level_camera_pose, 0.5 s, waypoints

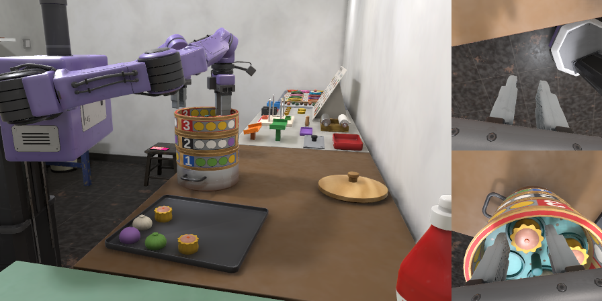R -8 201 1149, 0 100 0, 30 0 -96, 50. L -177 212 1412, 0 100 0, -56 0 -83, 28. Base. Camera 1303, 0 27 96, 100 0 0
R498550537500600500530500404050 L456553603500600500444500417028 B500500500

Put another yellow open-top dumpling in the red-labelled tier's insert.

R496531522500600500510500401054
